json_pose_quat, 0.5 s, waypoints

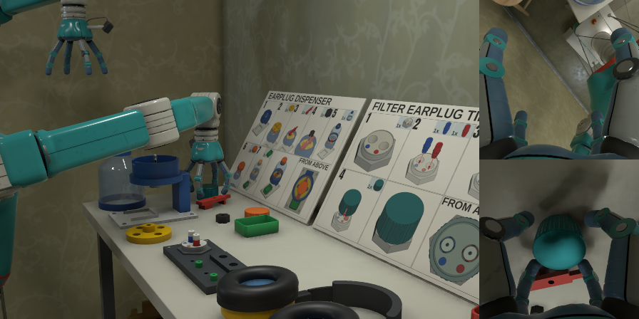R 626 -117 26, 0 -1 -100, 55 -83 1, 73, tips 0 -43 123, 44 0 123, 0 43 123, -43 0 123. L 395 120 329, 0 0 -100, 0 -100 0, 126, tips 0 73 123, 73 0 123, 0 -73 123, -73 0 123. Base. Camera -120 -1205 341, 61 77 -18, 79 -62 -1
{"right": {"position": [0.626, -0.117, 0.026], "rotation": [0.003, 0.958, 0.287, 0.000], "gripper": 0.073, "thumb": [0.000, -0.043, 0.123], "index": [0.044, 0.000, 0.123], "middle": [0.000, 0.043, 0.123], "ring": [-0.043, 0.000, 0.123]}, "left": {"position": [0.395, 0.120, 0.329], "rotation": [0.000, 1.000, 0.000, -0.001], "gripper": 0.126, "thumb": [0.000, 0.073, 0.123], "index": [0.073, 0.000, 0.123], "middle": [0.000, -0.073, 0.123], "ring": [-0.073, 0.000, 0.123]}, "base": [0.000, 0.000, 0.000]}

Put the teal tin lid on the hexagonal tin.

{"right": {"position": [0.625, -0.115, 0.026], "gripper": 0.059, "thumb": [0.000, -0.035, 0.123], "index": [0.036, 0.000, 0.123], "middle": [0.000, 0.036, 0.123], "ring": [-0.036, 0.000, 0.123]}}
